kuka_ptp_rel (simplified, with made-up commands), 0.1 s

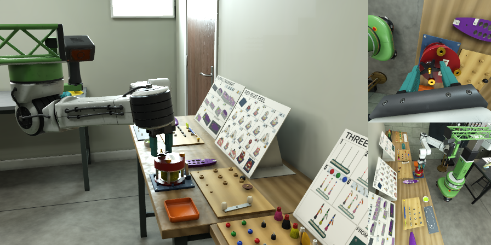R joints 50 98 -88 138 97 -86 162, 709 65 124, 0 0 -100, 96 27 0, 51. Torso joints 316. Base. Camera 372 -1070 564, 34 90 -27, 94 -35 -1

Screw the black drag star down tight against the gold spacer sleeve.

PTP_REL {A1 0.01, A2 0.53, A3 -0.19, A4 -0.03, A5 0.22, A6 0.52, A7 -1.92}
GRIP(61.8)
SET_torso({t1 -1.0})
